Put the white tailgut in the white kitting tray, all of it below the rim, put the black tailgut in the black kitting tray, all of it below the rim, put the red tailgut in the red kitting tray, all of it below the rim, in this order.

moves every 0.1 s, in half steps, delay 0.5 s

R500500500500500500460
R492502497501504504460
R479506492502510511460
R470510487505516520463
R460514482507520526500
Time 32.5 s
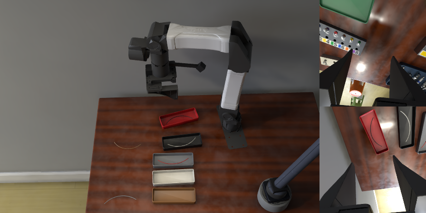C553 R496771470499600498513498401075 L484780299499600502515502401075

R461526465507522532500
R465540446505524533500
R470554428501524534500
R473564416498526534500
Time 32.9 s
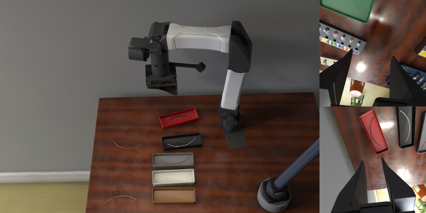C553 R495771470498600498511499401014 L484780299499600502515502401075

R471568411495526534500
R469568409493528534500
R475574412492526526500
R484586420492524515500
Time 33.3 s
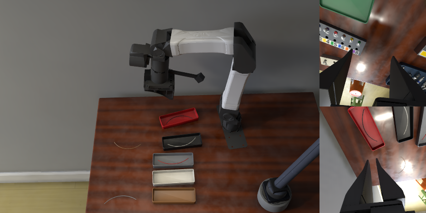C553 R493776462488599500505500400014 L484780299499600502515502401075

R495588435496520504500
R504578451500516497500
R498562464502512496500
R484542474504508499500
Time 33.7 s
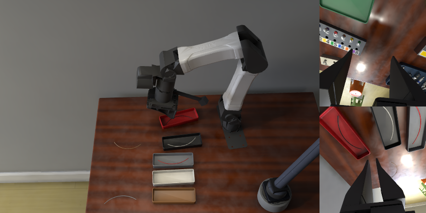C553 R493787449480598498499497400014 L484780299499600502515502401075

R475524482
R477516489503504503500
R479508495
hold
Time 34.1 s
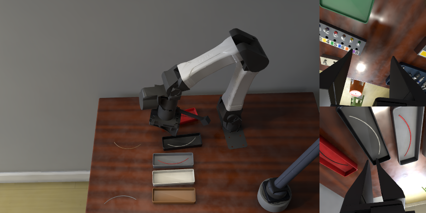C553 R495798440482598496494495400014 L484780299499600502515502401075

hold
R482506495503500503500
R483514491504498496500
R484522488505496490500
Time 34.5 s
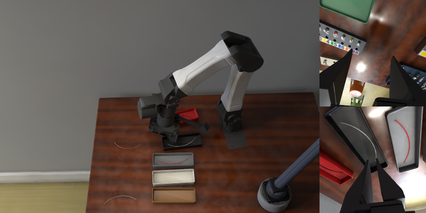C553 R494801438484599497492496400014 L484780299499600502515502401075

R482528486506496489500
R481524488505498490500
R482518492505498493500
R481510493503500497500
hold
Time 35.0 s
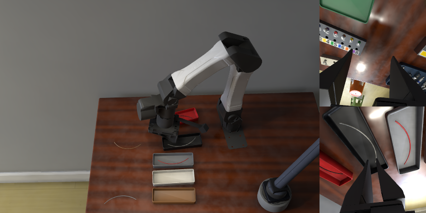C553 R495803437487599498493497400014 L484780299499600502515502401075

hold
hold
R486500494
R492508497501500499500
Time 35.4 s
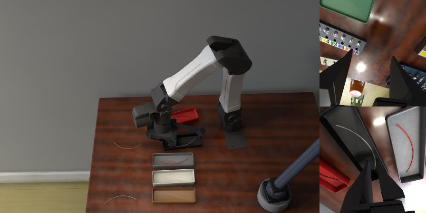C553 R494807437494600500494499400014 L484780299499600502515502401075

R497516497503500494500
R500520497505498493500
R499518499505498493500
hold
R496514498503500497497
R496512498503500497500
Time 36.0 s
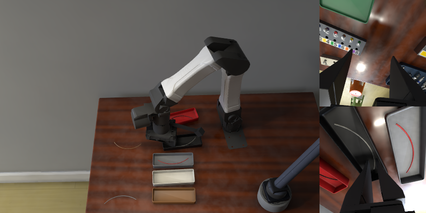C553 R494808437495600500494500400014 L484780299499600502515502401075

R496514498503500497497
hold
R496512498503500497497
hold
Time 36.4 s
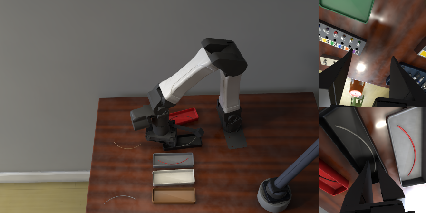C553 R495808437498600501494501400011 L484780299499600502515502401075

R496508498503500500500
R488490495499500511500
R479466495495500524500
R471444491491500532500
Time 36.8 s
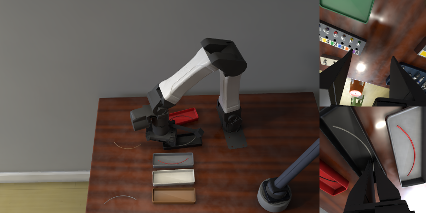C553 R494809436498600501494500400000 L484780299499600502515502401075

R467428490488500540500
R472432490489500539500
R479448492491500529500
R486468494
R490484495498500513500
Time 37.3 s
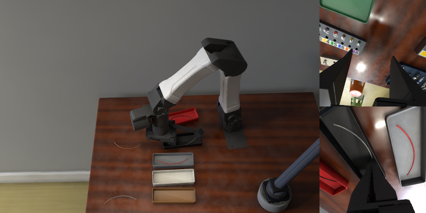C553 R493806436493600499494499400000 L484780299499600502515502401075

hold
hold
R501494486500512497500
R506496473501522489500
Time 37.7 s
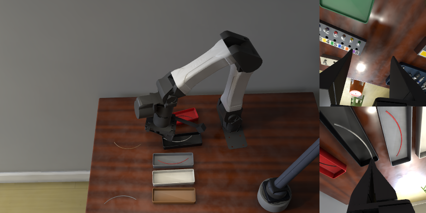C553 R490797435478597495495493400000 L484780299499600502515502401075

R500492446501528486500
R490490423499530484500
R478490404499532487500
R473490395499532490500
R473494395499530490500
R475500401500526492500
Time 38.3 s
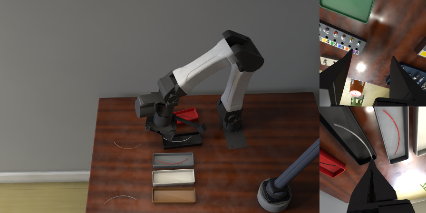C553 R491797433479598494491492401000 L484780299499600502515502401075

R484510417503520492500
R494520433508514490500
R501526459509510489500
R503524479510506491500
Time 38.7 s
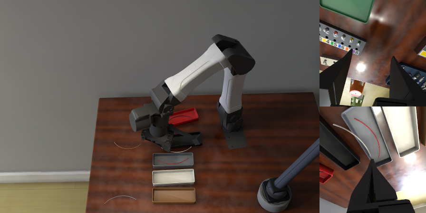C553 R487796419484599493482491402000 L484780299499600502515502401075

R503518494
hold
hold
hold
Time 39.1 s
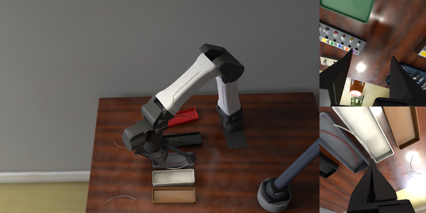C553 R485797405487599493475490404000 L484780299499600502515502401075

R499512493507500496500
R499524487507498493500
R499536484509496489500
R498544486511496488500
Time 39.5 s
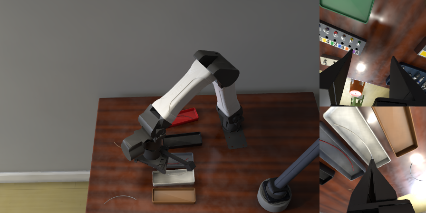C553 R485799404490599495473492404000 L484780299499600502515502401075

R496542490510498491500
R496534493509498492500
R496526496507498493500
R495518494506500495510
hold
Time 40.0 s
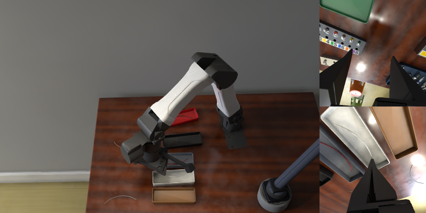C553 R485802402493600497474495403000 L484780299499600502515502401075

R496508496504500499500
hold
R497502497503500500500
R496486496500500506500
